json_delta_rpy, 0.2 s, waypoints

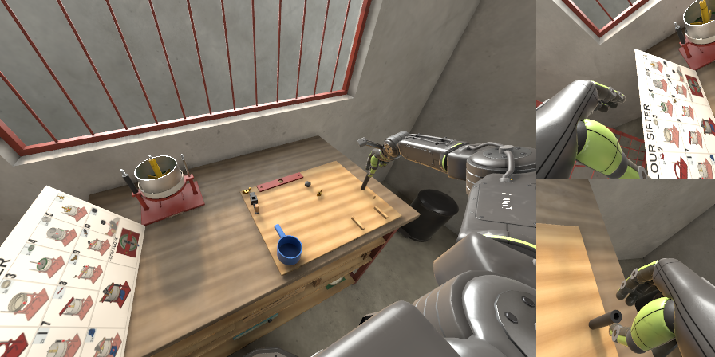R 486 -695 113, 1 1 -100, 70 -71 -1, 30, tips 15 24 125, 24 69 125, 7 70 126, -10 40 66, -21 40 59. L 375 343 416, 1 0 -100, -98 -17 -1, 96, tips 15 12 123, 21 -106 124, 4 -106 125, -13 -107 122, -28 -104 102. Base. Head -25 42. Camera 98 -37 642, 67 -32 -67, -43 -90 0

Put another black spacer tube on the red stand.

{"right": {"position": {"x": -4.0, "y": 0.2, "z": -27.6}, "rotation": {"roll": -0.3, "pitch": 0.0, "yaw": 0.7}, "thumb": {"thumb_x": 0.1, "thumb_y": 0.0, "thumb_z": 0.0}, "middle": {"middle_x": 0.0, "middle_y": 0.1, "middle_z": 0.0}, "ring": {"ring_x": 0.0, "ring_y": 0.0, "ring_z": 0.2}, "little": {"little_x": 0.3, "little_y": 0.0, "little_z": 0.0}}, "left": {"position": {"x": 0.4, "y": 0.3, "z": -0.2}, "rotation": {"roll": -0.1, "pitch": 0.0, "yaw": 0.0}}, "base": {"forward": -0.1, "left": -0.4, "turn_left": 0.0}, "head": {"pan": -0.2, "tilt": 0.0}}
